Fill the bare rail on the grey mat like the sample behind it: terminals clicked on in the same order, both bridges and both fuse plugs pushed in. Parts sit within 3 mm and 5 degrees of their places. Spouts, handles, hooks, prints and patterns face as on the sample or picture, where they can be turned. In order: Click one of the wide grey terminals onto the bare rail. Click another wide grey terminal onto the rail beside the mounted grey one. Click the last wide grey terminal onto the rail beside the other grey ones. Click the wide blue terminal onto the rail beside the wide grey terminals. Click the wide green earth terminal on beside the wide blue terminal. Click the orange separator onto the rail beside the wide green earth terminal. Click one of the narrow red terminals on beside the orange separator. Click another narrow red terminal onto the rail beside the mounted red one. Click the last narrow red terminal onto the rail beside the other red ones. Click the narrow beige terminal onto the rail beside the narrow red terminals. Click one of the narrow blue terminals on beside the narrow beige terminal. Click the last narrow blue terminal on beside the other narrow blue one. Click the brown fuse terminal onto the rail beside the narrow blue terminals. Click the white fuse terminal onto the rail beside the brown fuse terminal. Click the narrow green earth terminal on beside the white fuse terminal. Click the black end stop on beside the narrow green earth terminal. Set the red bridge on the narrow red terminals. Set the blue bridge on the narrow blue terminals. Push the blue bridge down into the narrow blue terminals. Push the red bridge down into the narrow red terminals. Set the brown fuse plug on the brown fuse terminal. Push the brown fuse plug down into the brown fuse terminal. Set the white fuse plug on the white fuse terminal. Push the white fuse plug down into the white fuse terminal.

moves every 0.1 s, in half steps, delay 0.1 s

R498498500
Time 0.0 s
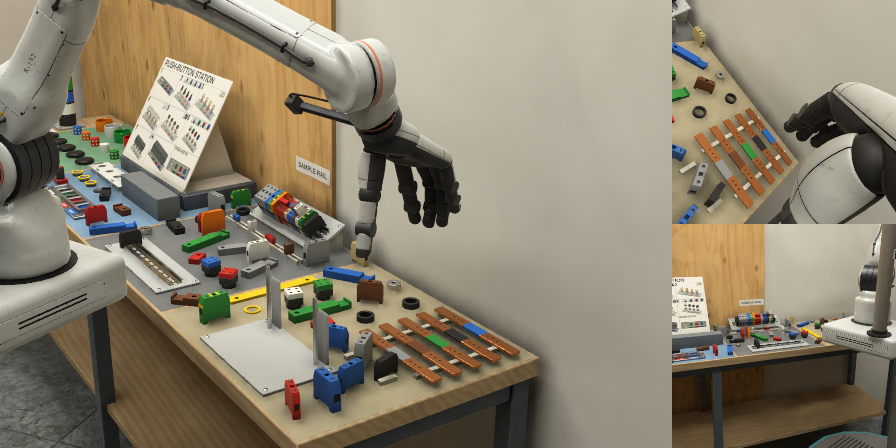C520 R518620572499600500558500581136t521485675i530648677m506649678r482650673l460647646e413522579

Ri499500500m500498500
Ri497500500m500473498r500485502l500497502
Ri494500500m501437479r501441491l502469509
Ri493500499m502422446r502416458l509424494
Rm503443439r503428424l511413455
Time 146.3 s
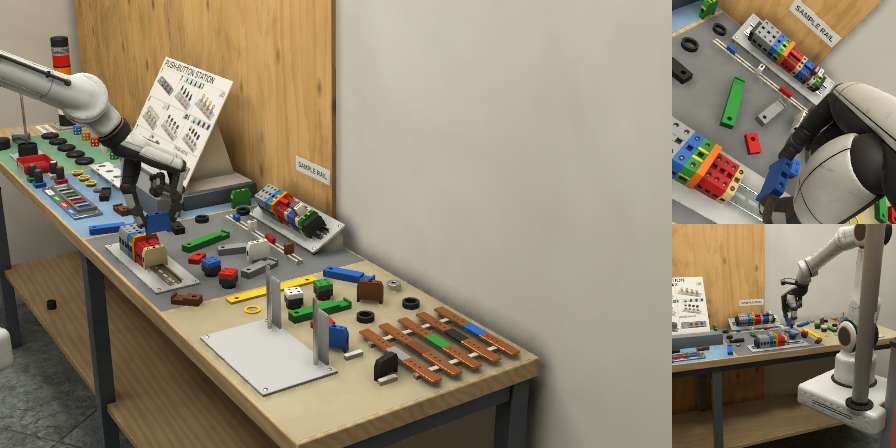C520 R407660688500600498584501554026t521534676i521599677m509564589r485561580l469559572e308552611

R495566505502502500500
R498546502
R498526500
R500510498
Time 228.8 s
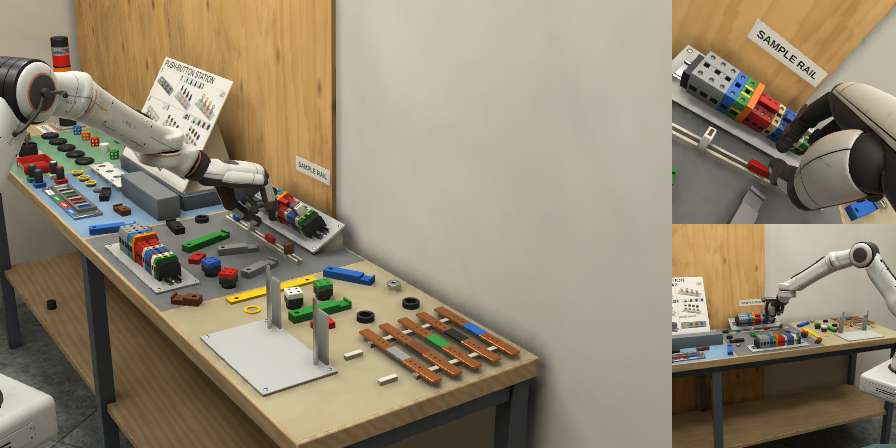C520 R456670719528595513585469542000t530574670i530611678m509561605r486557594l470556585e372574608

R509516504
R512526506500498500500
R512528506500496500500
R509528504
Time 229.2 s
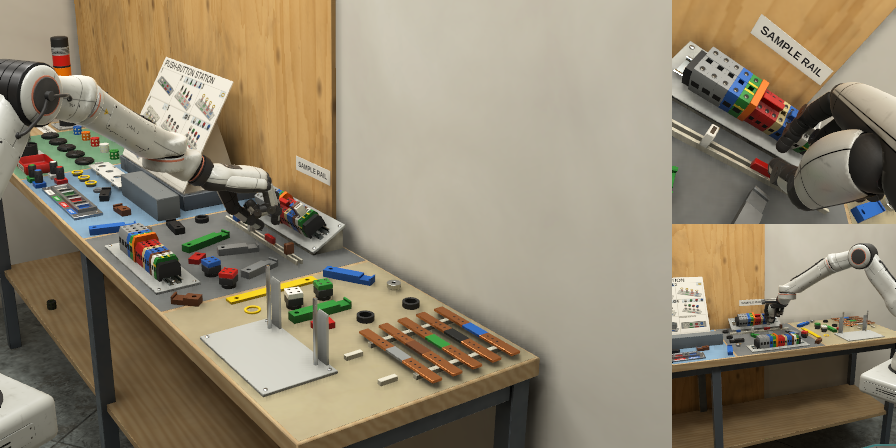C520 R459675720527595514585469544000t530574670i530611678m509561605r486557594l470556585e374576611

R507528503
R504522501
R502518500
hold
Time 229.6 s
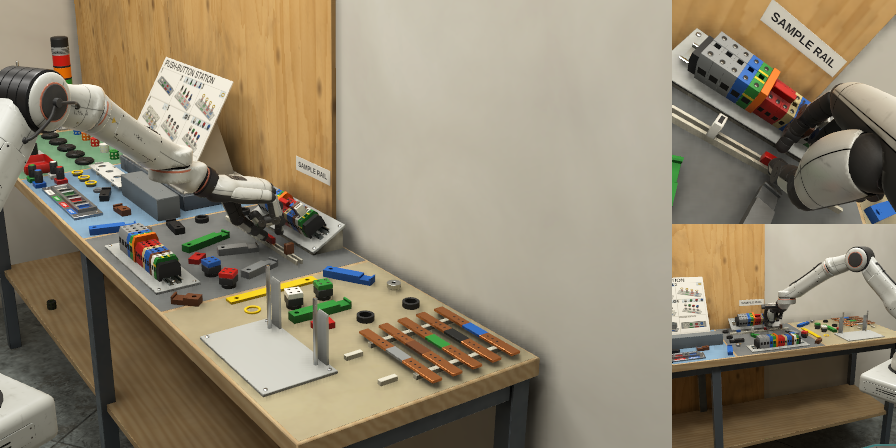C520 R460681721527595514584469544000t530574670i530611678m509561605r486557594l470556585e376579613

R500500498
hold
hold
hold
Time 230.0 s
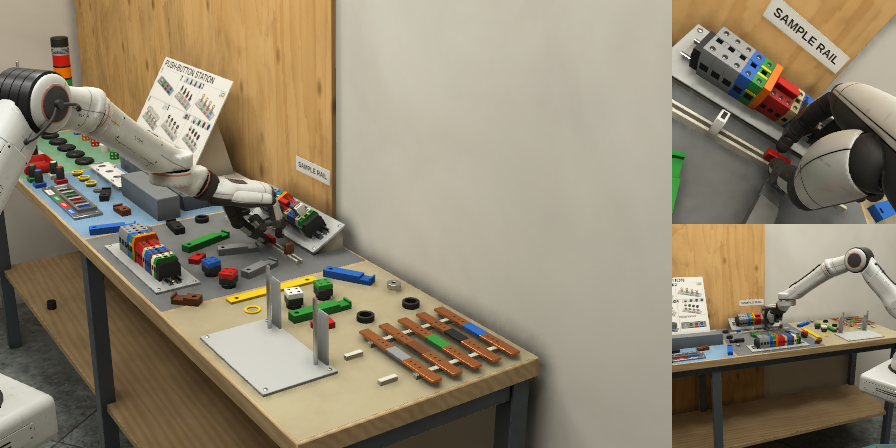C520 R460681721527595514584469544000t530574670i530611678m509561605r486557594l470556585e376579613

Ri501495501
Ri503491500
Ri503488499
Ri501488498
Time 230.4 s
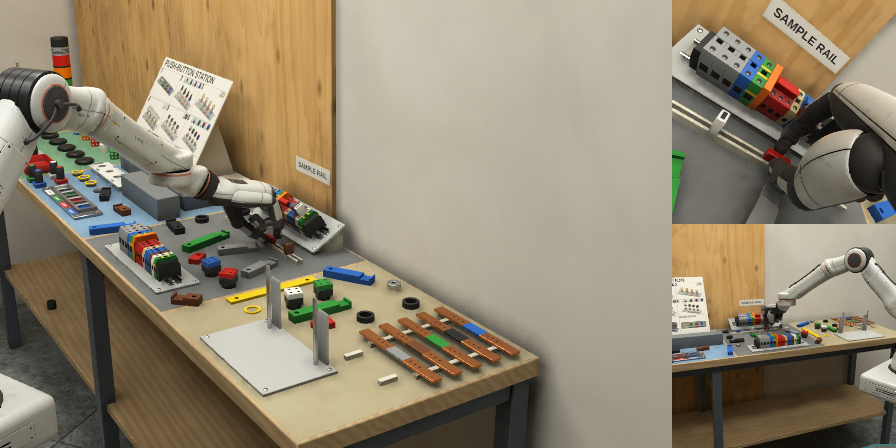C520 R460681721527595514584469544000t530574670i532603678m509561605r486557594l470556585e376579613

Ri500488498
Rt500501499i499489497
Rt500502498i500489497
Rt500504497i499489497
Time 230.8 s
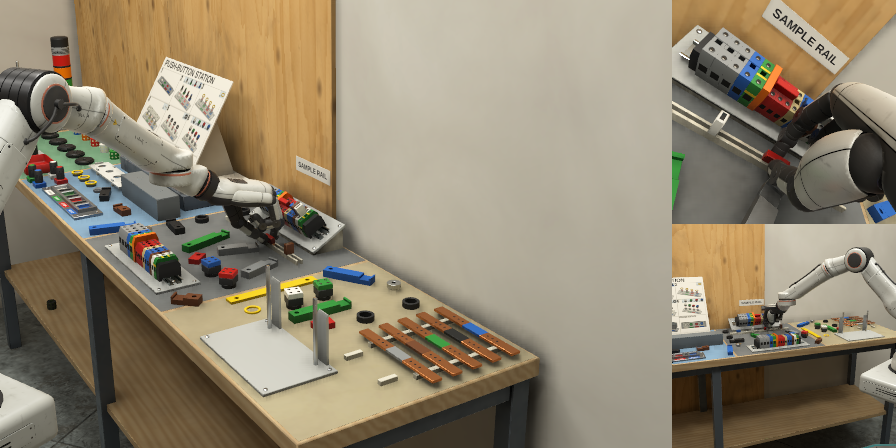C520 R460681721527595515584469544000t530572670i533598677m509561605r486557594l470556585e376579613

Rt500505497i499489497
Rt501507497i499489497
Rt501508498
hold
Rt499503499i497495500
Rt499503498i498495500
Ri499494500
Ri500494500
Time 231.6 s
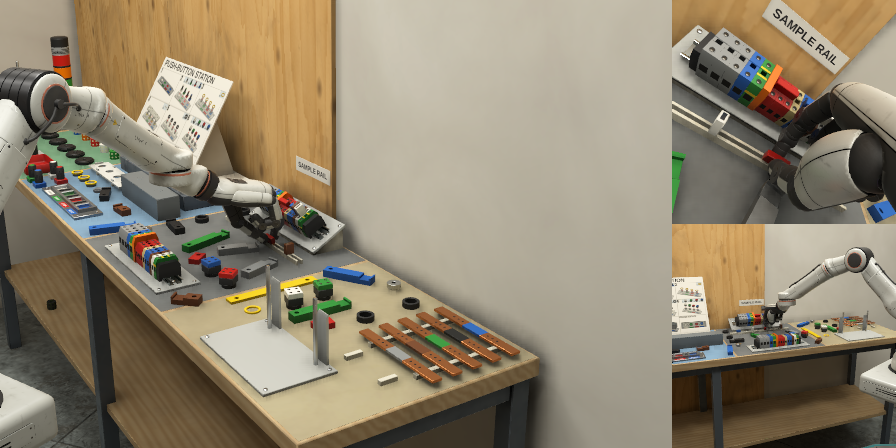C520 R460681721527595515584469544000t529573670i531599678m509561605r486557594l470556585e376579613

Ri499494500
hold
Rt500503500
hold
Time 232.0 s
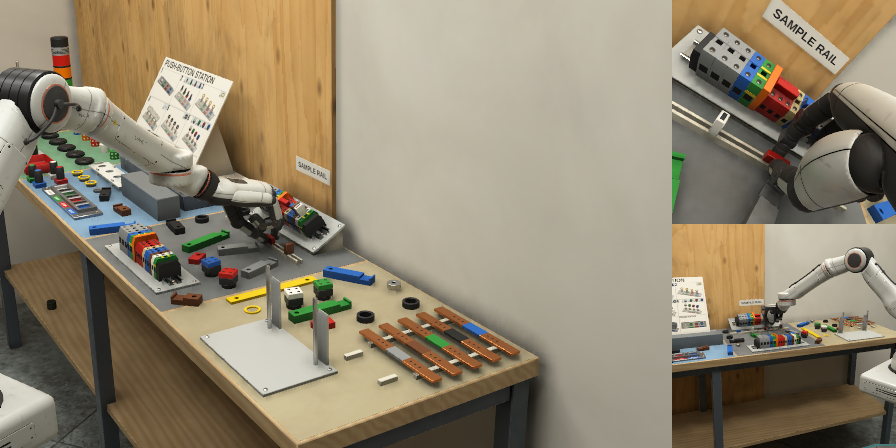C520 R460681721527595515584469544000t529573670i531599679m509561605r486557594l470556585e376579613

hold
hold
hold
Rt502500498i500495501
Rt502499498
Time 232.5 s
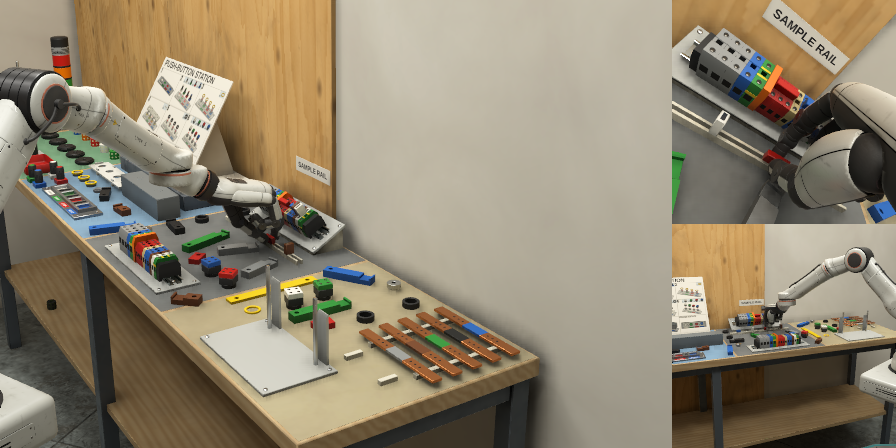C520 R460681721527595515584469544000t529574671i531600679m509561605r486557594l470556585e376579613

hold
Rt502499498
Rt501501499
Rt501502500i500495500
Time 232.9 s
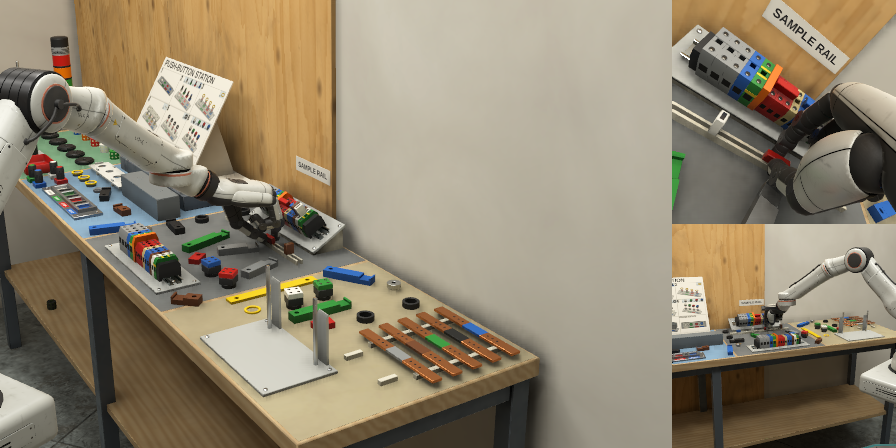C520 R460681721527595515584469544000t531572668i532599680m509561605r486557594l470556585e376579613

Rt498505500
Rt499510498
Rt500510497
Rt501508498
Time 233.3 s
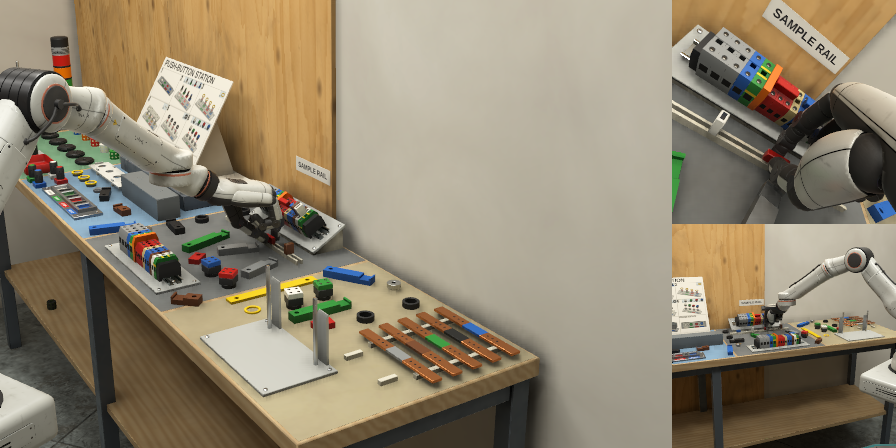C520 R460681721527595515584469544000t531576669i532600681m509561605r486557594l470556585e376579613

Rt500503500
Rt499498501
Rt499494502i498500499
Rt499490502i498488498
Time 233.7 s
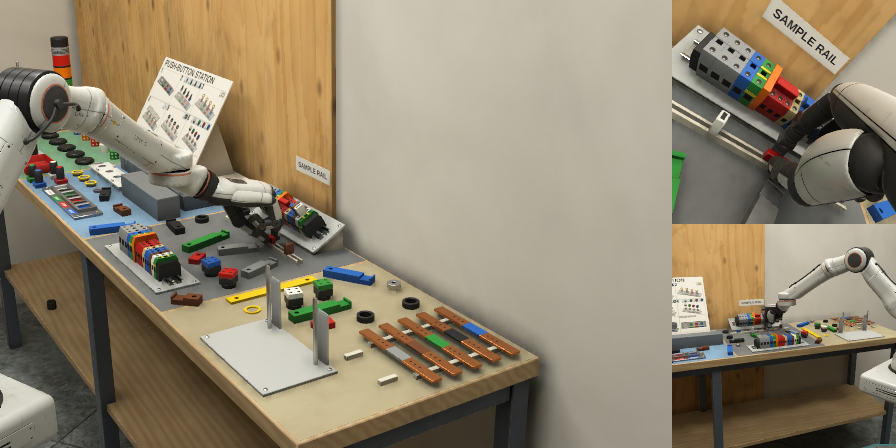C520 R460681721527595515584469544000t530574671i532600681m509561605r486557594l470556585e376579613

Rt499489502
Rt499495500
Rt500501498
Rt502509496i499492498
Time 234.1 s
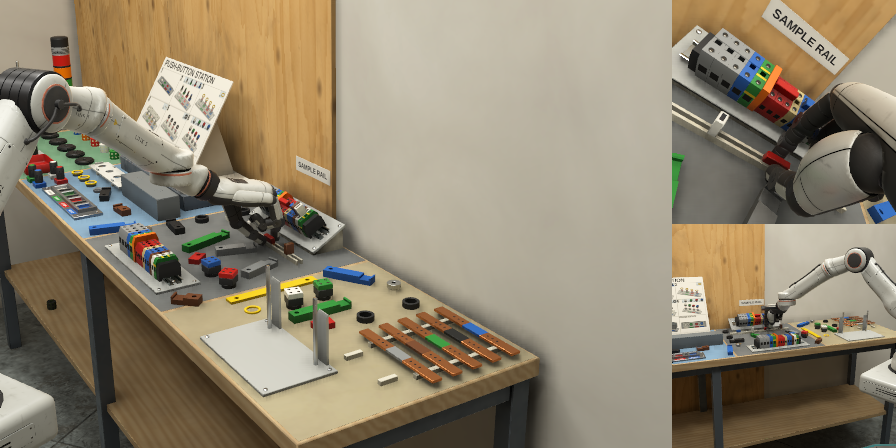C520 R460681721527595515584469544000t530568671i531597681m509561605r486557594l470556585e376579613

Rt500508497
Rt500505499
Rt499506499
Rt499509498
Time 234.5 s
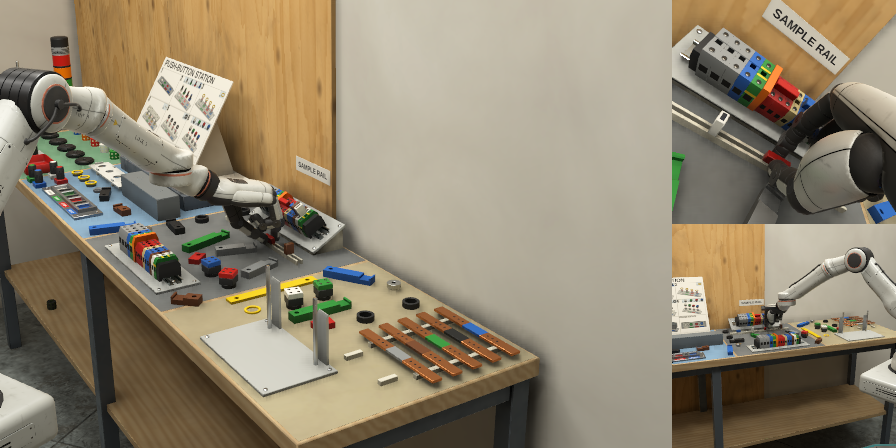C520 R460681721527595515584469544000t530572670i530598681m509561605r486557594l470556585e376579613

Rt499510497
Rt501509497
Rt501506498
R500496498t500503499
